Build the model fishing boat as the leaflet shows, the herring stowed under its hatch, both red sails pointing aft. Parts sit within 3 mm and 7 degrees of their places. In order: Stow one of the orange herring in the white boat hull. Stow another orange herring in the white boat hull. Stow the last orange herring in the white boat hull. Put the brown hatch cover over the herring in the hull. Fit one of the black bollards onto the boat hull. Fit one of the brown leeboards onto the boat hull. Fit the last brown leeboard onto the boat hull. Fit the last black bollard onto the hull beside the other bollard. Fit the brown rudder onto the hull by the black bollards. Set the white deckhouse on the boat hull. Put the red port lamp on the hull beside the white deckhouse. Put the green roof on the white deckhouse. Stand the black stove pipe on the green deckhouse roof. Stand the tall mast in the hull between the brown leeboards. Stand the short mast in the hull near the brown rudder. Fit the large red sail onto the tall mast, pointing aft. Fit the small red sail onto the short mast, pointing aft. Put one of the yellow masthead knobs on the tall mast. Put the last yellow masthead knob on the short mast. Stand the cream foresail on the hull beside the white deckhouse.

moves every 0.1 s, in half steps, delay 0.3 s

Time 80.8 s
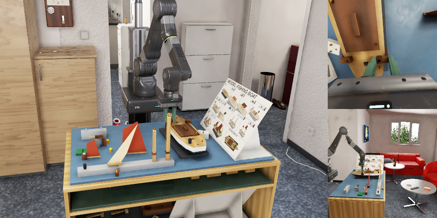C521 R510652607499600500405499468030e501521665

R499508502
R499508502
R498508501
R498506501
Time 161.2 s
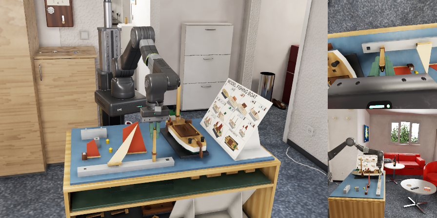C521 R493643542500600500403500475011e476552628

hold
R499482502
R501464503
R506450506
R515446511500498500500
R536444525
R561442542500498500500
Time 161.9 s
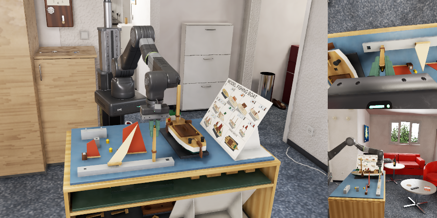C521 R493640542500600500403500476011e475551629

R582446554500496500500
R593450560502494501500
R598458563
R597464564500496500500
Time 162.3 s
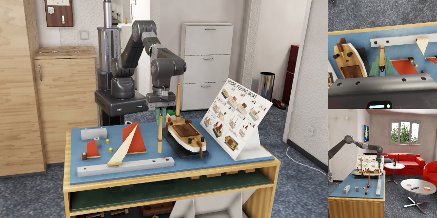C521 R501628547500600499403500474011e478545635

R588474559500496500500
R575488550500496500500
R555506536
R535518524501498498500
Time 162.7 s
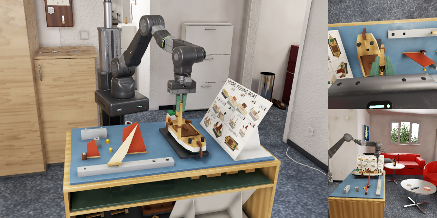C521 R520619559500600500404500471011e487540644

R515526513
R502526504
R499514502
R497502501
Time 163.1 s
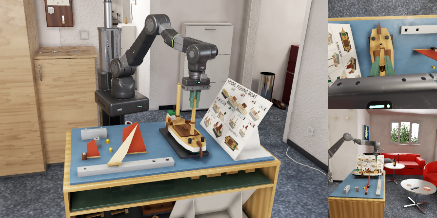C521 R535618569499600500405499469011e493540649

hold
hold
hold
hold
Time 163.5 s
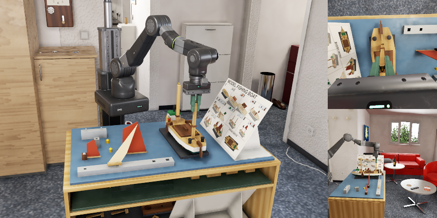C521 R537623570500600500405500469011e493541648

hold
R497498501
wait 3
R499500502
R499502502
R499506502
R499508502
R499508502
R499508502
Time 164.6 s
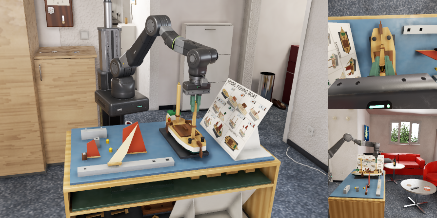C521 R536623569500600500405500469011e493541648

R497508501
R497508501
R499508502
R499508502
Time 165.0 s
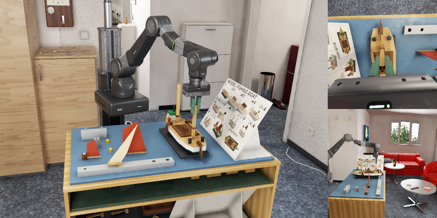C521 R537625569500600500405500469011e494541648

R499508502
R497510501
R497510501
R499508502
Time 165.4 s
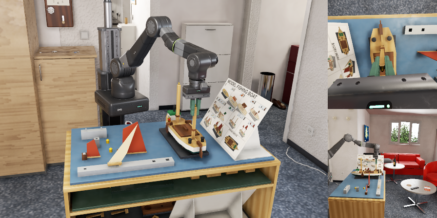C521 R537627569500600500405500469011e494542647

R499506502
hold
hold
R497502501500500500511
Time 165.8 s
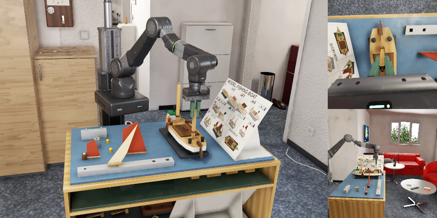C521 R537630569500600500405500469011e494543647

hold
hold
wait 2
R499498502
R498486503
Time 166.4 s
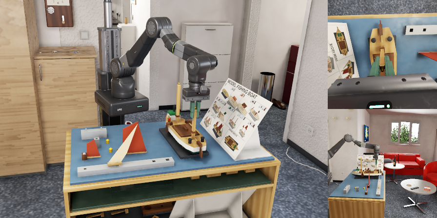C521 R536630569500600500405500468011e494543647

R498472503
R499454502
R499436502
R493430501500496500497
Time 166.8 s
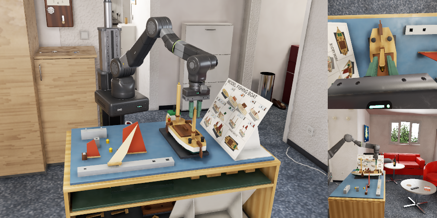C521 R536629569500600500405500469022e494542647

R481442501500490500500
R455462498500476500500
R421480497500456500500
R396494496500442500500
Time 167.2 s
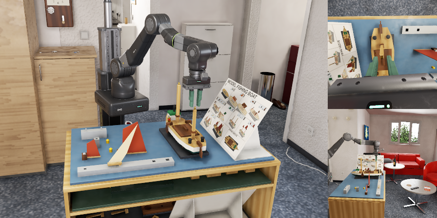C521 R536616569500600500406500466022e492539649

R381504494500432500500
R375514493500428500500
R374520495500426500500
R376524496499426502500
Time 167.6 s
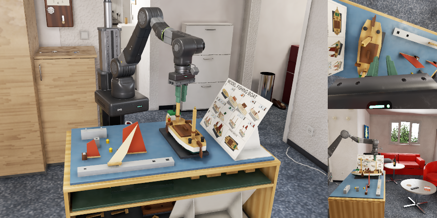C521 R517612568500600500424500435019e483532651

R377530494499428502500
R381536494501432503500
R387542496502434501500
R404544498500442500500
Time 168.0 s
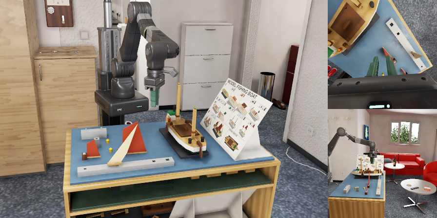C521 R493617567500600500464500407019e470526651

R427546500499456502500
R456544500499472502500
R481536501
R496522502
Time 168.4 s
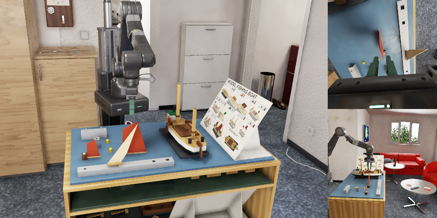C521 R468626565500600500513500401019e460525648

R501508503
hold
hold
hold
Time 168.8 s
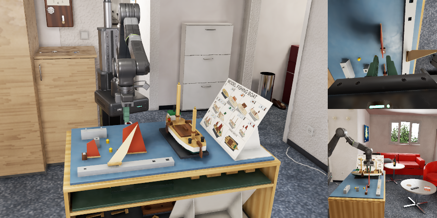C521 R462634565500600500525500403019e458527644

hold
R502498501
R503498502
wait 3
R499512502
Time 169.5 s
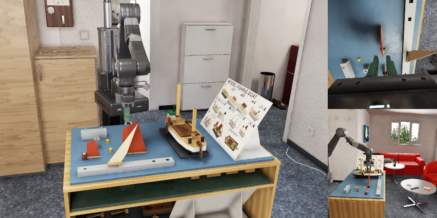C521 R462634565500600500525500403019e459528644

R499526502499500502500
R501538503
R501542503499498502500
R499544502
R499542502
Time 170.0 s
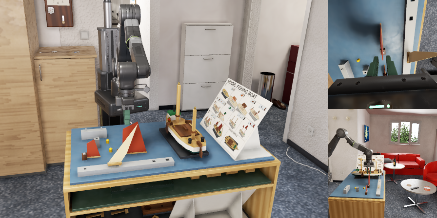C521 R462639565499600500525500403019e459529643

R501532503
R501520503
R501508503
R499502502
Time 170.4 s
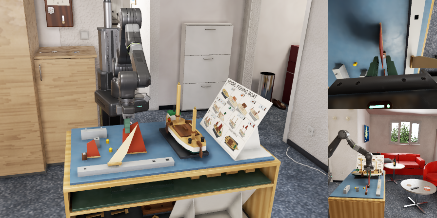C521 R462648565498600500526500403019e460533639

hold
R499498502500500500481
hold
hold
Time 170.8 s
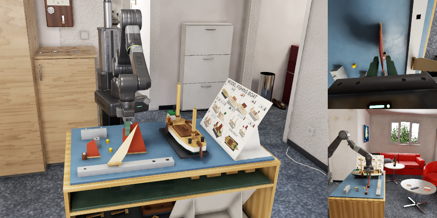C521 R462651565498600500526500403019e461534638

R501498503
hold
hold
hold
hold
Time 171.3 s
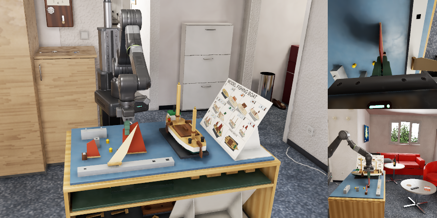C521 R462651565498600500526500403002e461534638

R501480503
R501462503500502500500
R506440506499504502500
R513430510500508500500
R531418522499520497500
R547410534500534500500
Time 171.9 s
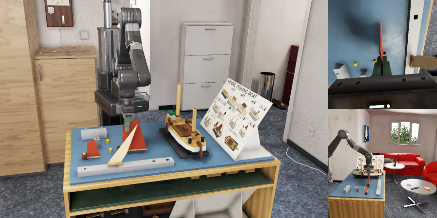C521 R462645565498600500525500403001e460532640

R563404543500544500500
R572404548500550500500
R574406552501552498500
R576408553501552498500
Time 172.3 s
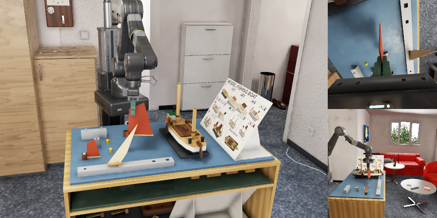C521 R471626571498600499505499400001e461524650

R579410552501554498500
R579412552501554498500
R579412555501556498500
R581414555500558500500
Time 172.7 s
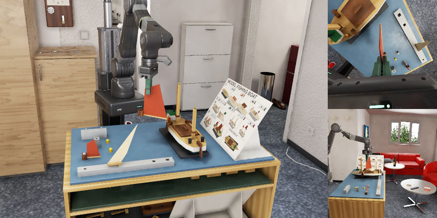C521 R488606582499600500466499406001e464516664

R582418554500558500500
R582424554501556498500
R572436551499552497500
R562450545499546497500
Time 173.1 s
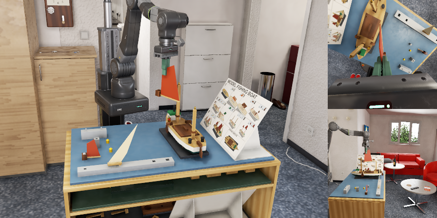C521 R506586593499600500429499430001e467511675

R547472534501534498500
R535494523500524500500
R518514513500514500500
R503522506
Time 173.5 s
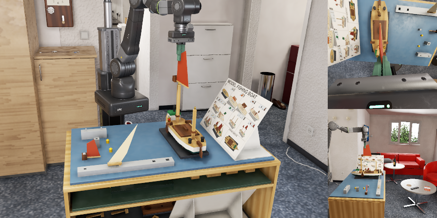C521 R521574604500600500408500461001e470510681

R496516502
hold
hold
hold
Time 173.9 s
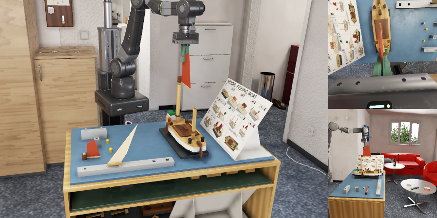C521 R525577606500600500405500469001e472511682

hold
hold
hold
R495498501
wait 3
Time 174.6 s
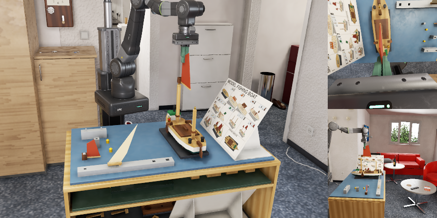C521 R525577606500600500405500469001e472511682

R498500503
R496498507498500499500
R496496511
R495496513498500499500
R496498511498500499500
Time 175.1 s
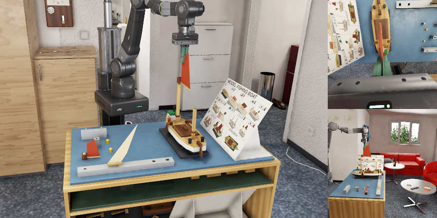C521 R524577606500600500405500469001e472511682

R495500509498500499500
R495498509
R496496507498500499500
R497498505
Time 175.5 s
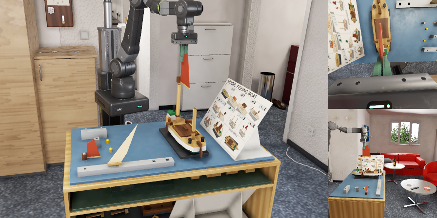C521 R524577608500600499405500469001e470509684

R498502503
R497506501
R497510501
R497510501
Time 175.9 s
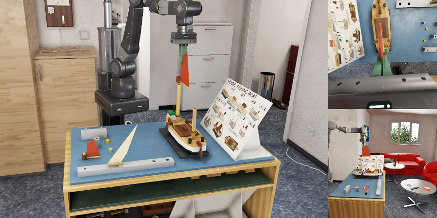C521 R523577609501600498405500469001e469509685

R498508503
R498508503
R499508502
R497510501
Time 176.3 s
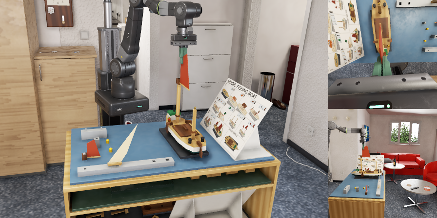C521 R523579609501600498405500469001e469509685

R497510501
R497508501
R499508502
R498508503
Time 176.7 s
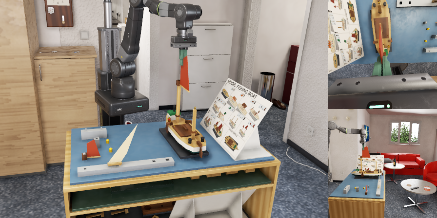C521 R523581609501600498405500469001e469509685

R498506503
hold
hold
R497516501
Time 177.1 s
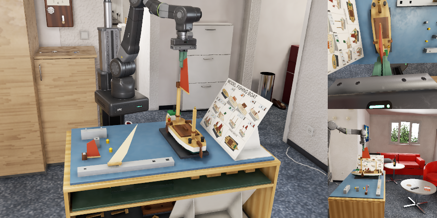C521 R523583609501600498405500469001e470509685

R497536501
R497552501
R496560502
R498562503
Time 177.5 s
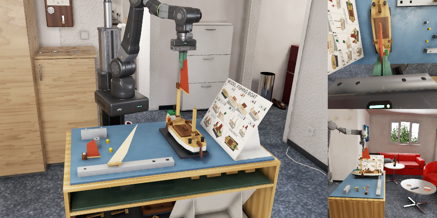C521 R523586609501600498405500469001e470509685

R499562502
R499560502
R497560501
R496562502
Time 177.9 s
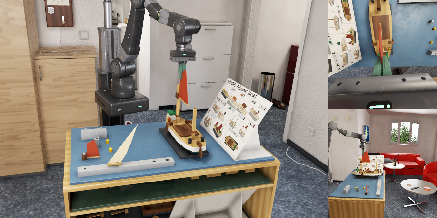C521 R523599609501600498405500469001e472510682

R496558502
R499546502
R499530502
R498514503
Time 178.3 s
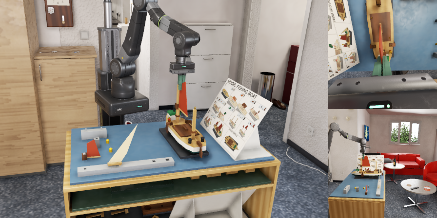C521 R523613609501600498405500469001e476513679

hold
R497504501
hold
hold
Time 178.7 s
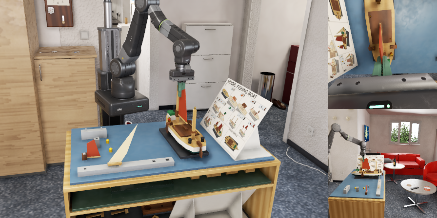C521 R523620609501600497405500469001e478514677

R499498502
hold
hold
hold
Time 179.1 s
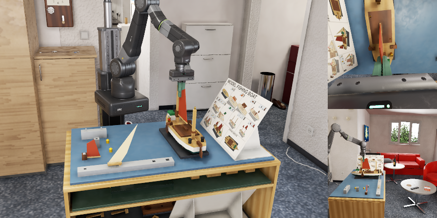C521 R523620609501600498405500469001e478514677

R497498501500500500512
hold
hold
hold
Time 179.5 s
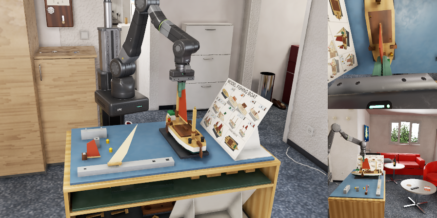C521 R523620609501600498405500469001e478514677

hold
R499492502
R499478502
R498458503
R498438503498500499507
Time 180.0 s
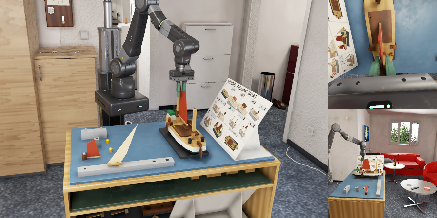C521 R523620609501600498405500469013e478514677

R496436500
R492448498500498500500
R475466488502490501500
R451482477502480501500
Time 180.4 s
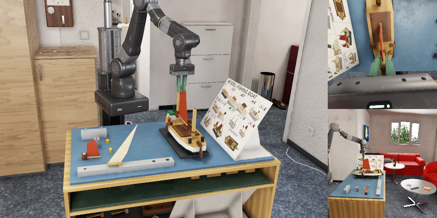C521 R523611610501600497405500469013e475512680

R430500462500470500500
R409514453500462500500
R399522447502456501500
R396528448501456503500
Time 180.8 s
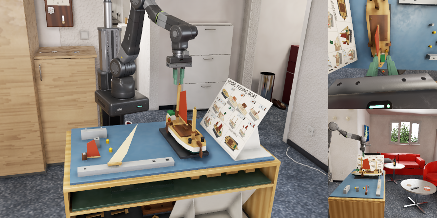C521 R519604607501600498407500463020e471511681

R396532448499456502500
R397534446499456502500
R397536446501456503500
R399538447501456503500
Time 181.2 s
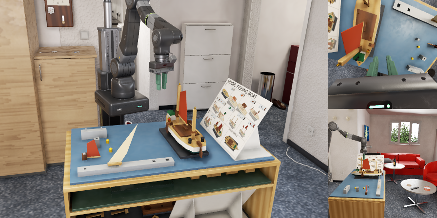C521 R496608595501600499425500434020e465511674

R399540447499456502500
R400542450499456502500
R401544448499458502500
R401544448499458502500
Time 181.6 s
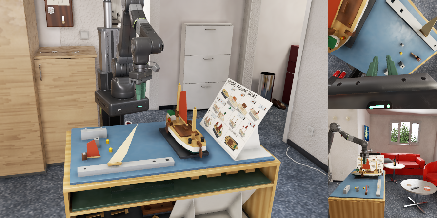C521 R474616582501600500451500413020e460515664

R402548449499458502500
R404550450498458503500
R408552452498460503500
R415552456499462502500
